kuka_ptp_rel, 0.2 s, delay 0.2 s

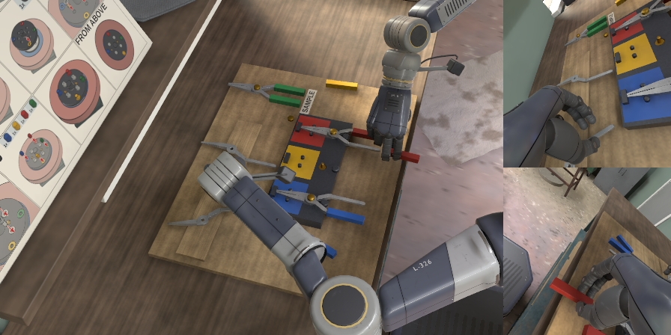R joints 63 88 -104 118 108 -50 -45, 330 -115 47, -2 0 -100, 0 100 0, 9, tips 15 35 124, 24 59 125, 6 59 125, -10 42 56, -22 41 51. L joints 33 80 -87 67 103 -59 -41, 590 99 53, 0 0 -100, -39 92 0, 18, tips 15 -31 125, 24 -63 125, 6 -63 125, -10 -41 66, -22 -39 59. Torso joints 495. Base. Camera 267 815 1094, 24 -59 -77, -95 -32 -5

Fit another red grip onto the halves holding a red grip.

R: PTP_REL {A1 -0.69, A2 0.26, A3 0.10, A4 -1.07, A5 1.25, A6 -0.38, A7 -0.75}
R: GRIP(0.0)
